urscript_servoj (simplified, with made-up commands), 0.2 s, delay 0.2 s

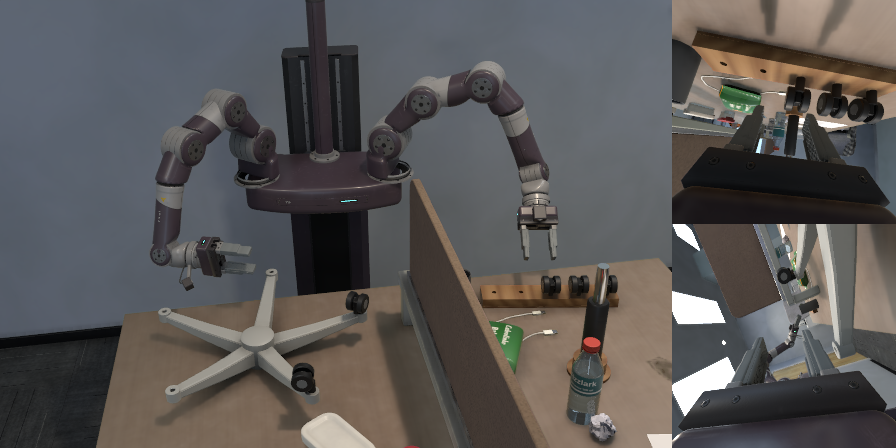R joints 35 35 59 68 -111 -96 -62, 407 -178 153, 23 97 0, -21 5 -98, 50. L joints 70 39 19 99 -94 -47 30, 363 549 116, 76 -4 -65, 5 100 0, 55. Torso joints 647. Base. Camera 2008 120 1146, -87 -4 -49, -2 100 -5
right: servoj([0.6110, 0.6174, 1.0318, 1.1936, -1.9374, -1.6798, -1.0777])
right: rq_move(120)
left: servoj([1.2269, 0.6894, 0.3234, 1.7271, -1.6394, -0.8225, 0.5321])
left: rq_move(105)
set_torso([0.647])
set_base([0.000, 0.000, 0.0000])

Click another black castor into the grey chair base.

right: servoj([0.6174, 0.6311, 1.0256, 1.1817, -1.9479, -1.6898, -1.0756])
left: servoj([1.2403, 0.7317, 0.3057, 1.6746, -1.6519, -0.8156, 0.5600])
set_base([0.000, 0.000, 0.0001])
